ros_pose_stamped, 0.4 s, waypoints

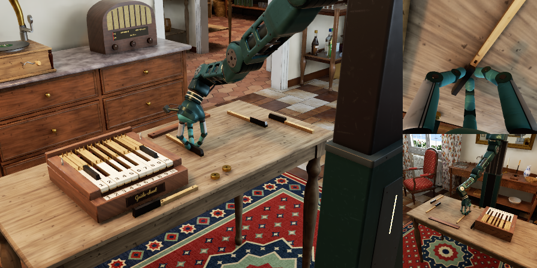R 561 -32 27, 1 -1 -100, 0 -100 1, 16, tips 0 -18 153, 15 9 152, -11 6 153. Base. Camera -562 827 680, 71 -57 -40, -64 -77 -3
pose: {position: {x: 0.5608, y: -0.0320, z: 0.0274}, orientation: {x: 1.000, y: -0.001, z: 0.003, w: 0.004}}
gripper: {position: 0.0157}
thumb: {thumb_x: 0.0000, thumb_y: -0.0181, thumb_z: 0.1529}
index: {index_x: 0.0151, index_y: 0.0087, index_z: 0.1525}
middle: {middle_x: -0.0112, middle_y: 0.0064, middle_z: 0.1530}
base: {forward: 0.0000, left: 0.0000, turn_left: 0.000}

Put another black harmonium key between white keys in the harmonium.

pose: {position: {x: 0.5611, y: -0.0327, z: 0.0306}, orientation: {x: 1.000, y: -0.001, z: 0.003, w: 0.004}}
gripper: {position: 0.0000}
thumb: {thumb_x: 0.0000, thumb_y: -0.0114, thumb_z: 0.1500}
index: {index_x: 0.0088, index_y: 0.0051, index_z: 0.1497}
middle: {middle_x: -0.0079, middle_y: 0.0043, middle_z: 0.1501}
base: {forward: -0.0001, left: 0.0000, turn_left: 0.000}
